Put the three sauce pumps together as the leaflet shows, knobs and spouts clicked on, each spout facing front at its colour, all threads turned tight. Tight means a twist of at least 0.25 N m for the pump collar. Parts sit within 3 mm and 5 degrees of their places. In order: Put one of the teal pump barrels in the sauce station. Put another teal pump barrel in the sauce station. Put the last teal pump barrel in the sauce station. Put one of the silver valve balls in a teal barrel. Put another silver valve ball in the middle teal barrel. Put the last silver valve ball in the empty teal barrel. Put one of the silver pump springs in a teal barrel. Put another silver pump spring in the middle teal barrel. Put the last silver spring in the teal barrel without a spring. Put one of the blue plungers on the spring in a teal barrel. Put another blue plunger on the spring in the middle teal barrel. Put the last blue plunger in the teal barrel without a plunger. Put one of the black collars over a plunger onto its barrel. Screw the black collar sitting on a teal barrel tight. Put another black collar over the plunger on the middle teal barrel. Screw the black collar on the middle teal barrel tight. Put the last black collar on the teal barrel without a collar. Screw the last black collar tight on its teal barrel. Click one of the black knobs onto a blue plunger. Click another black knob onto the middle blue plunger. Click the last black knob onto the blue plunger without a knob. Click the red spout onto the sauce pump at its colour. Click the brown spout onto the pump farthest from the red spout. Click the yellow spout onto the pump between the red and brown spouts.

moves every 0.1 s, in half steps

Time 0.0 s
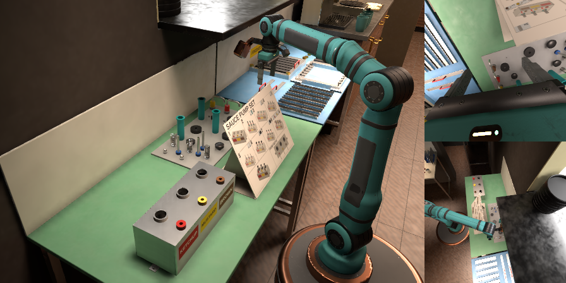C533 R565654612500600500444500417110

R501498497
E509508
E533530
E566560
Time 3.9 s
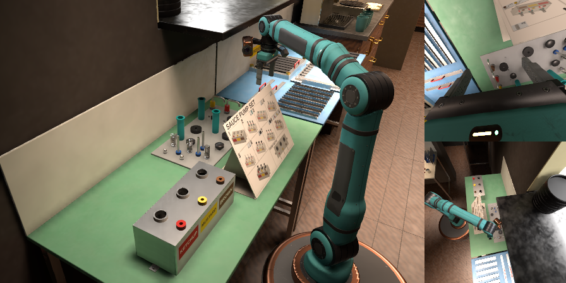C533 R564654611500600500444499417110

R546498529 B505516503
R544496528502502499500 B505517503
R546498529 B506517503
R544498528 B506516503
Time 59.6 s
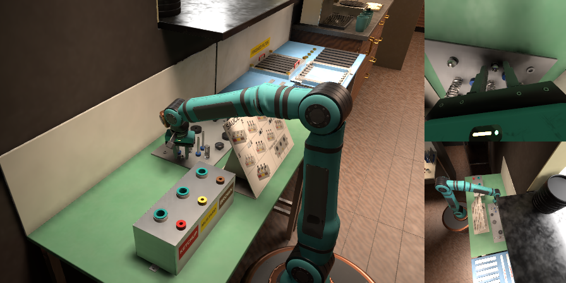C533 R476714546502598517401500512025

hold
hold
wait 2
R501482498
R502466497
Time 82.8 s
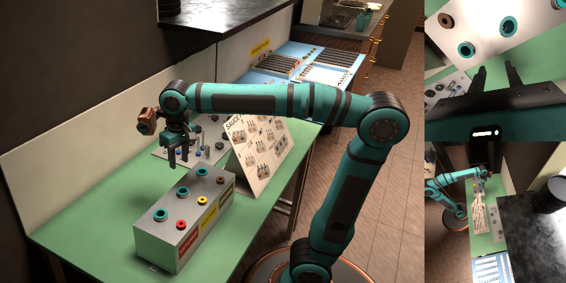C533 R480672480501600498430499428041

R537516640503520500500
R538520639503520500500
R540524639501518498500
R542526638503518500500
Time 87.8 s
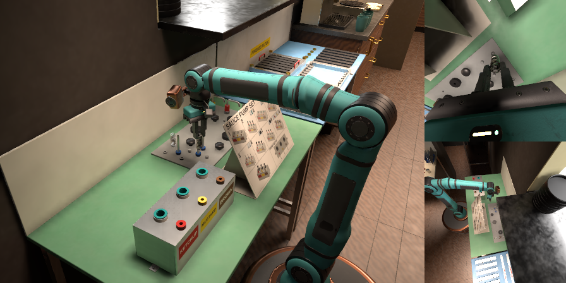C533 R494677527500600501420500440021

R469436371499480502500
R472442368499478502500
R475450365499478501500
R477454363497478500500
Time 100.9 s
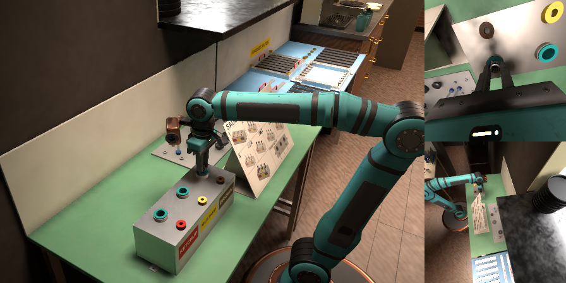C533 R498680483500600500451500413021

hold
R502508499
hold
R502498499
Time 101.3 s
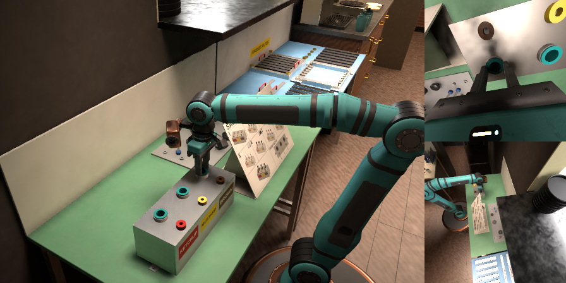C533 R498682483500600500451500413034

R502484499
R501468502
R495454515
R484448532
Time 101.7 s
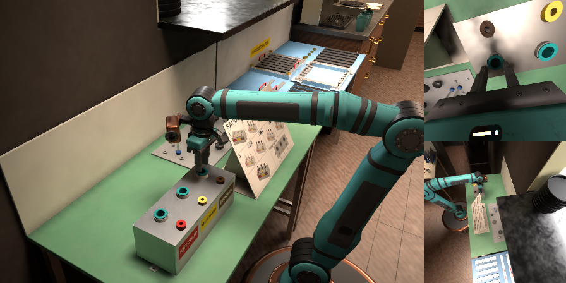C533 R498678483500600500451500413034

R470454564
R458462591500500500496
R453476615
R452486628
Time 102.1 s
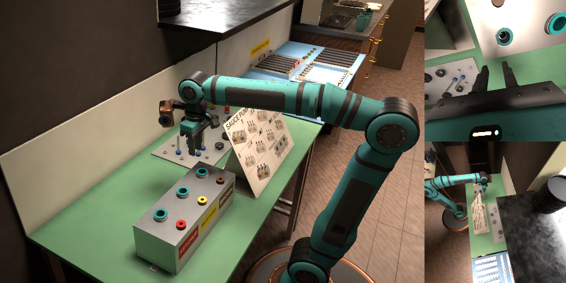C533 R492672496500600499451499413030

R452496634
R452504637
R455512638
R457518637
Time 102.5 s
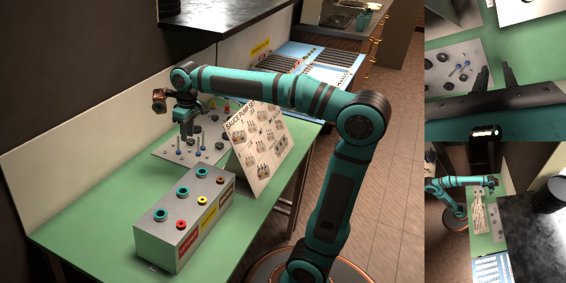C533 R483673520500600499451499413030

R458526637
R459532634
R461538630
R463542619
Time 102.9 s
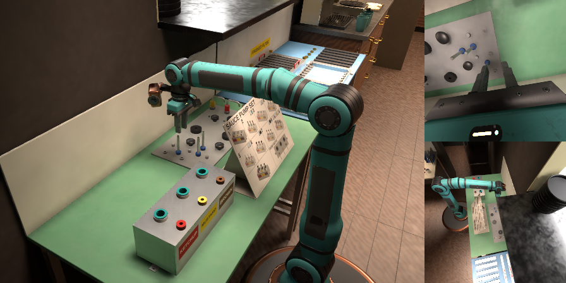C533 R476678542500600499451499413030

R470544599503500501500
R477544576
R487538548
R495530526
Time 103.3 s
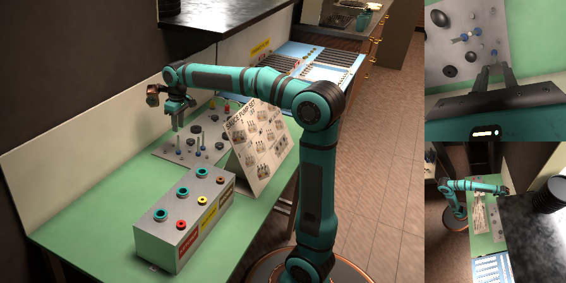C533 R472685554500600499451500413030

R497518511
hold
hold
hold
hold
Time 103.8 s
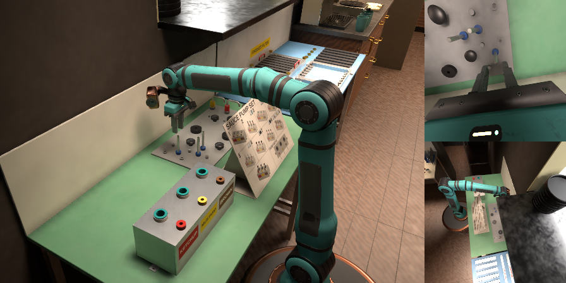C533 R472687555500600500451500413030

R501514497
R501532497
R502548499
R502554499
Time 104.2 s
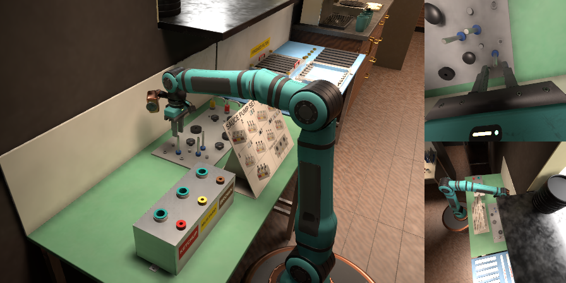C533 R472691555500600500451500413030

R502546499
R501534497
hold
R501506497
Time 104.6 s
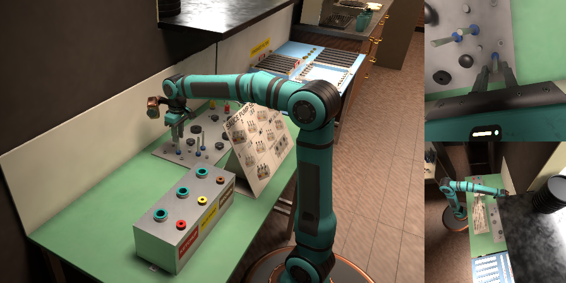C533 R472698555500600500451500413030

hold
R502498499500500500470
R502498499
hold
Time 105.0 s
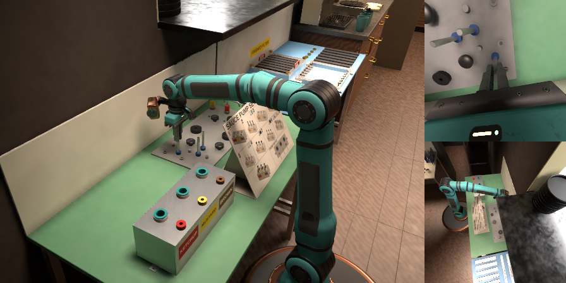C533 R472698555500600500451500413009

hold
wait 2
R502482499
R501464495
R501442481
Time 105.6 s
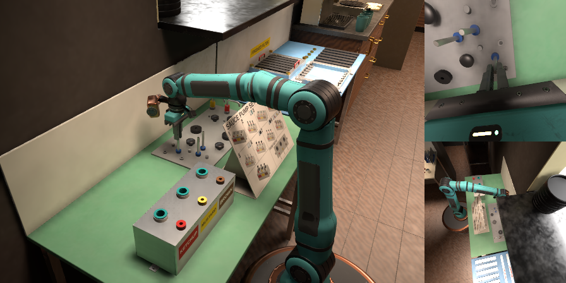C533 R472695555500600500451500413009

R500428461
R499420431
R500420403
R499426381
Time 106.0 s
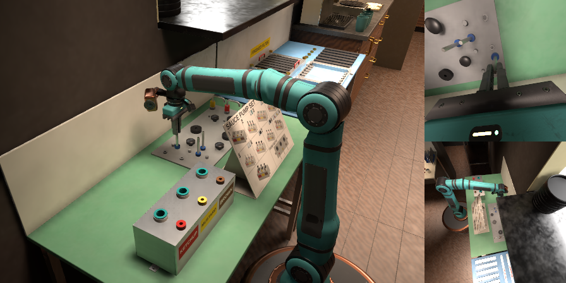C533 R472683543500600500451500413009

R498432370
R498440366
R500444363
R500448360
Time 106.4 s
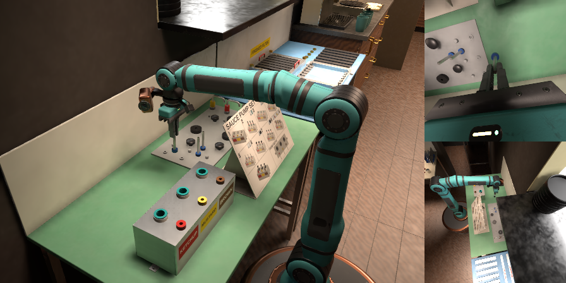C533 R471674522500600501451501413009

R499450359
R499454359
R499458359
R499460357
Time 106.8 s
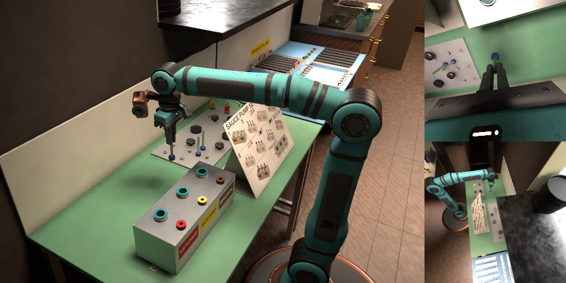C533 R471667499500600501451501413009

R498462357
R498464355
R501466356
R500468356
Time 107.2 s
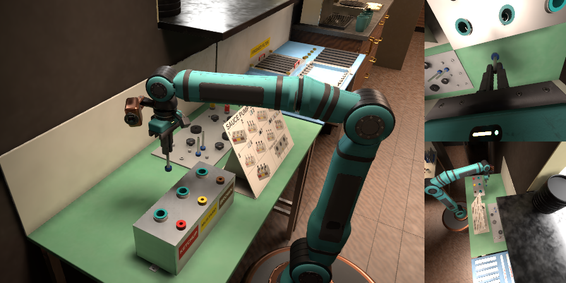C533 R471661476500600501451501413009

R498472355
R498474355
R500478354
R500486359
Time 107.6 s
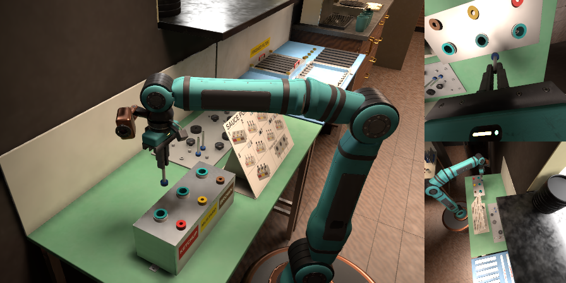C533 R470658456500600501451501413009

R500494366
R500506386
R499516410
R500522441
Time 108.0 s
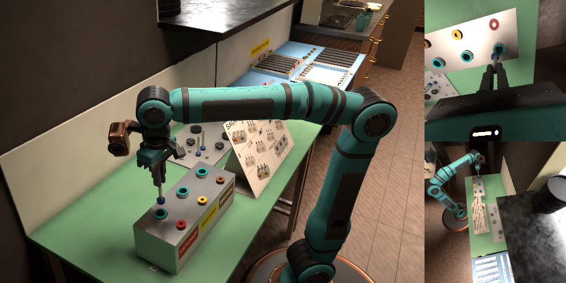C533 R470659435500600501451501413009

R501522468
R501516486
hold
hold
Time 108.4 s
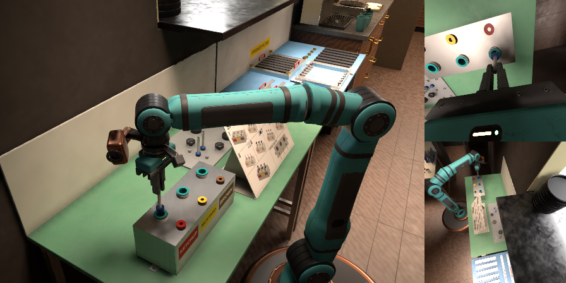C533 R470661432500600500451500413009

hold
hold
hold
hold
R504496502
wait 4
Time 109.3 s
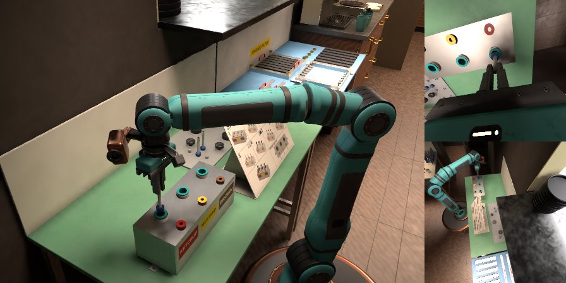C533 R470661433500600500451500413009

R503508501
R503516501
R503522501
R503522501
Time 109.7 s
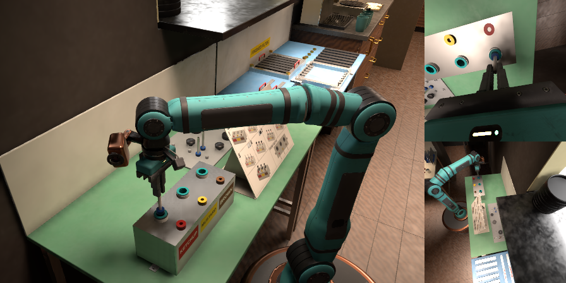C533 R470664433500600500451500413009

R503518501
R503512501
R503506501
hold
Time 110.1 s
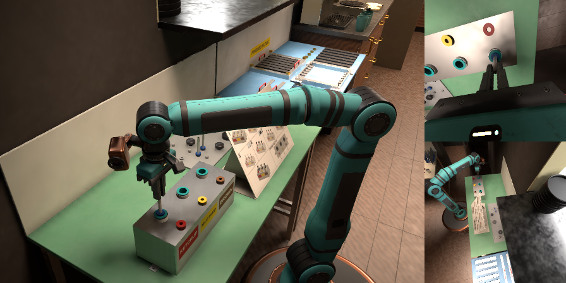C533 R470667433500600500451500413009

hold
hold
R503512501
R503526501
R503540501
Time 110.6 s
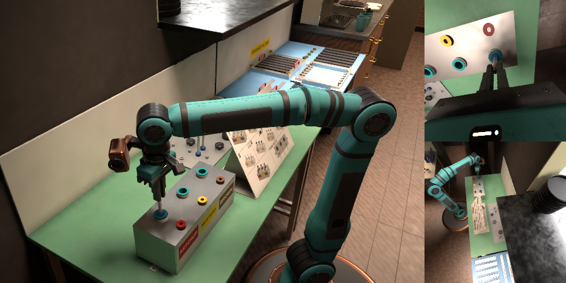C533 R470668433500600500451500413009

R503546501
R503540501
R503530501500500500517
hold
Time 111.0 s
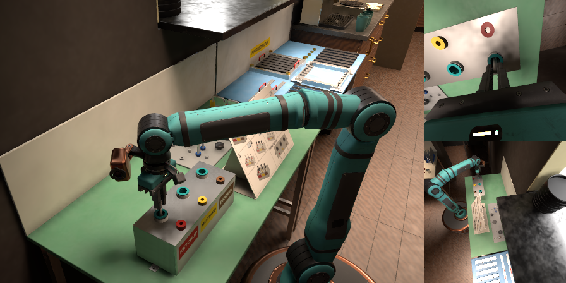C533 R470675433500600500451500413021

R503506501
hold
R503496501
R503480501
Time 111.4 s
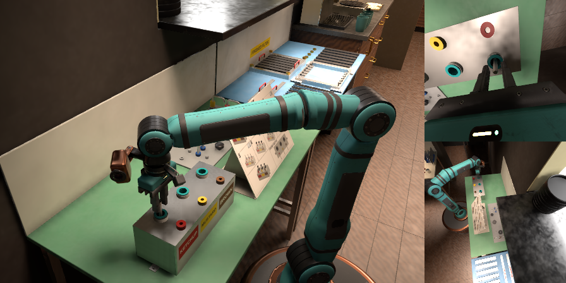C533 R470676433500600500451500413026

R503462501
R503444505
R505434516
R510438541
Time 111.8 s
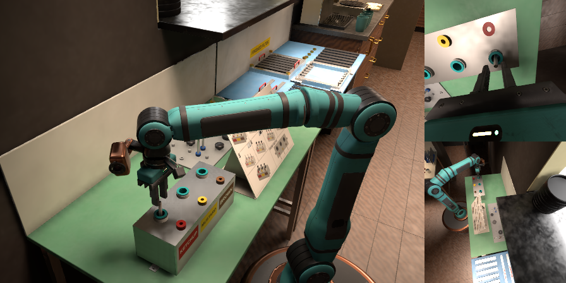C533 R470669434500600500451500413026

R517446569
R524460602
R528474625500500500504
R530486640
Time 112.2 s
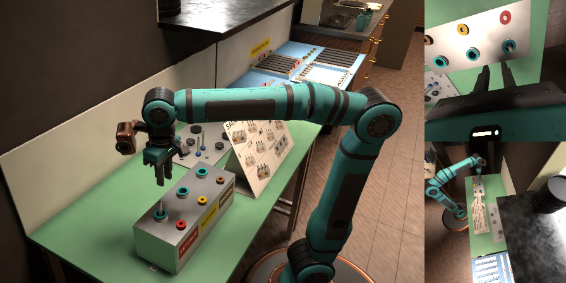C533 R472663445500600500451500413026

R532496647
R533504649
R533508651
R533514651503500501500
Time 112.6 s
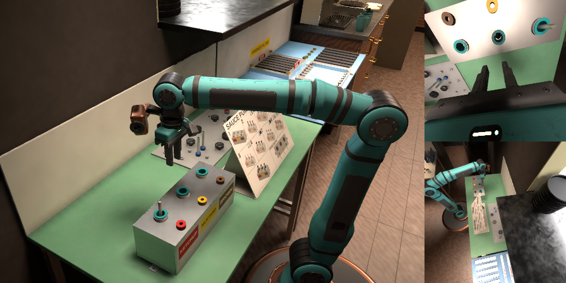C533 R477662471500600499451499413030

R532516650
R533520649
R532522649
R531526649
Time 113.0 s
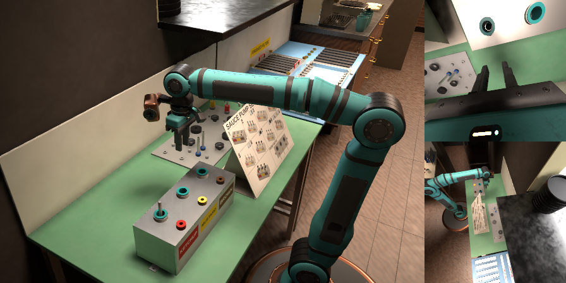C533 R482666495500600499450499413030

R531528647
R532532646
R532534646
R531538647
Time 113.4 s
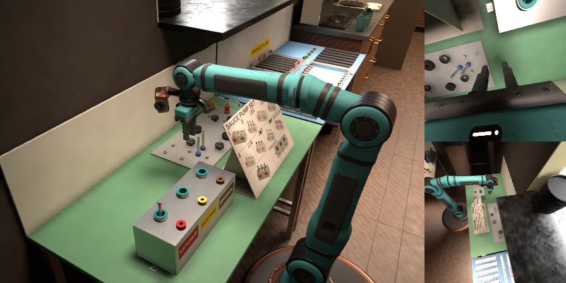C533 R486670515500600499450499413030

R531540644
R529546638
R528550630
R523552607
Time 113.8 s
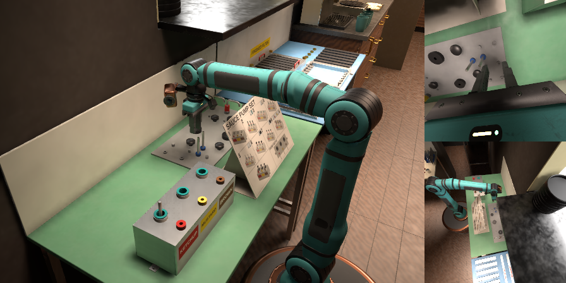C533 R491678541500600499450499413030

R517552585
R512546553
R508536530
R504522511
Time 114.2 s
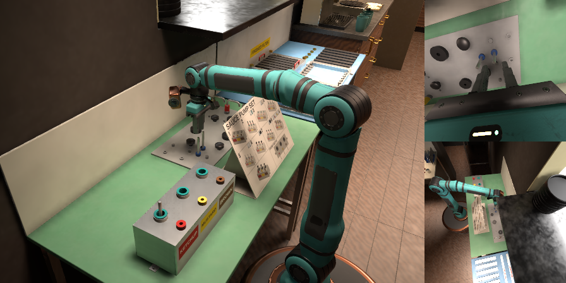C533 R493686552500600499451499413030

hold
hold
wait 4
R501498497
hold
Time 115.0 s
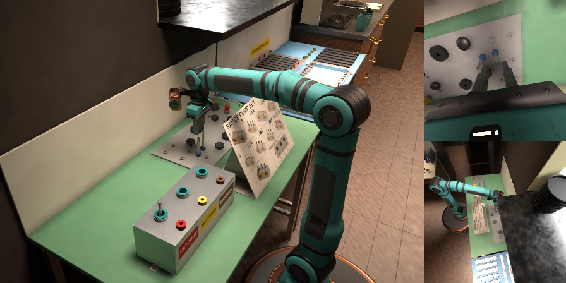C533 R493687552500600500451500413030

hold
R499514498
R499532498
R499548498
R498552501
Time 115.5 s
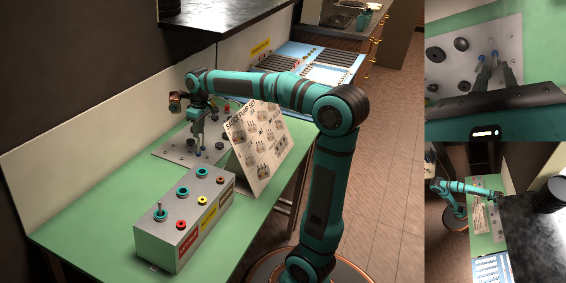C533 R493691552500600500451500413030

R500544500
R500534500
R502518499
hold
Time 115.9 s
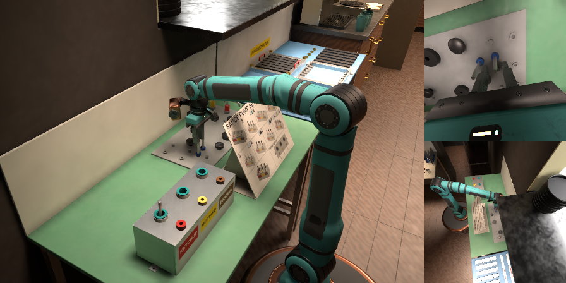C533 R493697553500600500451500413030

hold
R502498499500500500470
hold
hold
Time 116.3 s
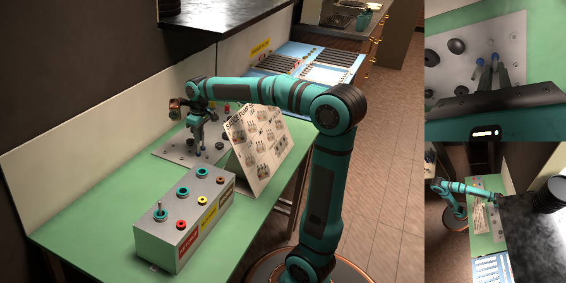C533 R493698553500600500451500413009

hold
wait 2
R501482497
R500464496
R498440480
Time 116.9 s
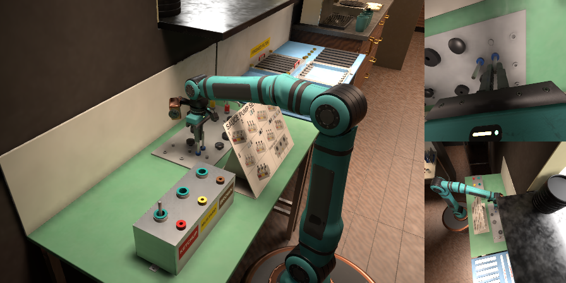C533 R493696553500600500451500413009

R497422463
R491412433
R489410409
R485416389
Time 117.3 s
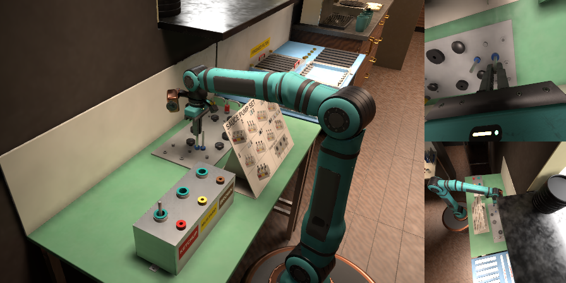C533 R492684544500600500450500413009

R486420379
R485428373
R487434370
R488440367
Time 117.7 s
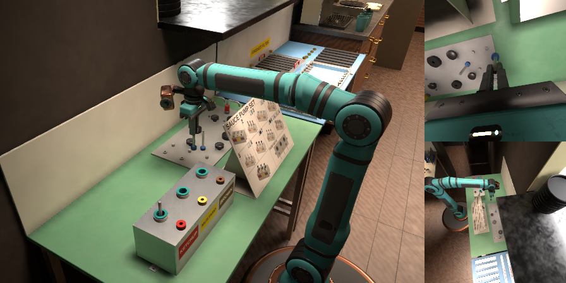C533 R489672524500600501451501413009

R488444364499500503500
R487448363
R487450361
R489456360
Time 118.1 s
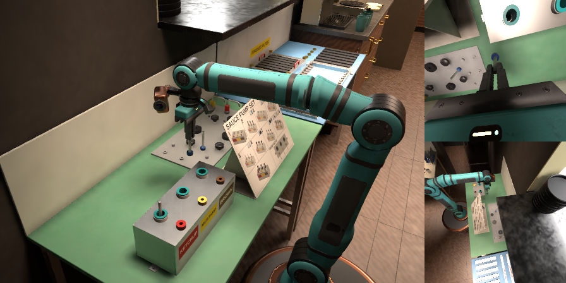C533 R487663503499600501451501413009

R490460360
R492468357497500499500
R493472356
R494482362
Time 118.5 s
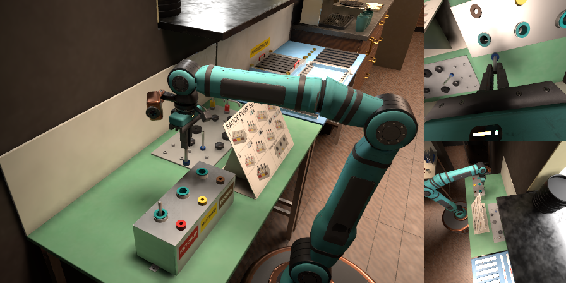C533 R485658480500600501451501413009

R494492370
R497506391
R498518415
R499524444
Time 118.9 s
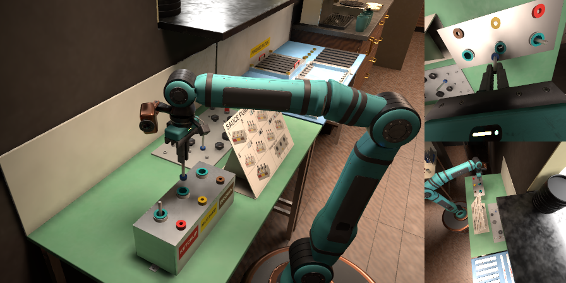C533 R484658461500600501451501413009

R501524468
hold
hold
hold
